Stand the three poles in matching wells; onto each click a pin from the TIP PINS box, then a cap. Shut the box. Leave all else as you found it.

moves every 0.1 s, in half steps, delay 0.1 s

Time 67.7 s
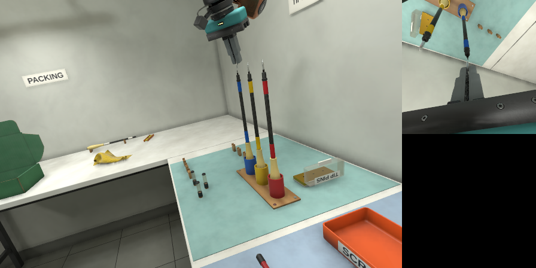C517 R529500410521594527420500560003

hold
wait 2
R498498498
R496500497
R496502497
R498504498
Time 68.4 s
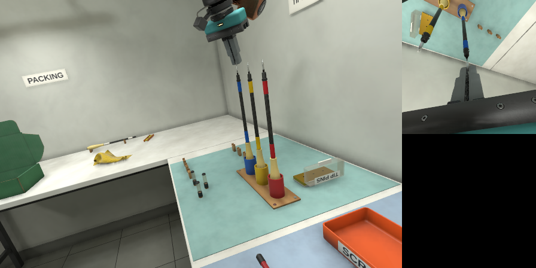C517 R529500410521594527420500560003

R498506498
R498508498
R499510496
R499510496
R499510496
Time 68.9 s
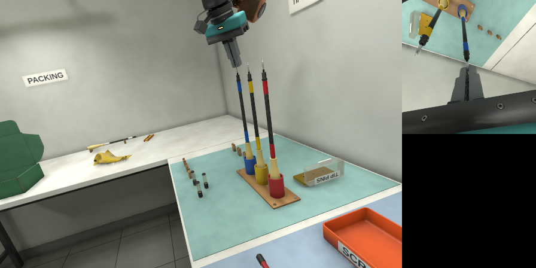C517 R529503410521594527420500560003

R498508498
R498508498
R500510498
R500498498
hold
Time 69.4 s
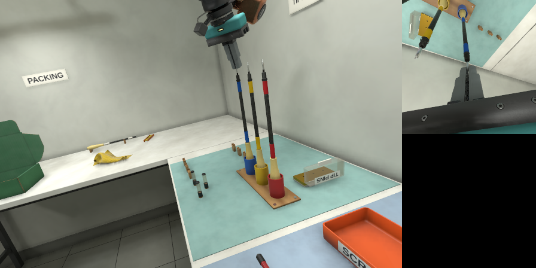C517 R528503410521594528420500560003

hold
hold
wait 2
R498498498500500500513
hold
hold
